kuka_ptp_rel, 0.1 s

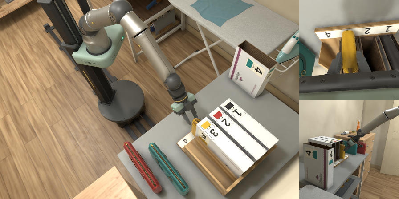R joints 20 50 -10 82 7 13 5, 690 -351 127, 48 -34 -80, 58 81 1, 34. Torso joints 546. Base. Camera 762 -809 1142, -26 44 -86, 95 29 -13

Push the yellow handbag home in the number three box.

PTP_REL {A1 0.32, A2 1.36, A3 0.02, A4 -2.75, A5 0.02, A6 1.38, A7 0.01}
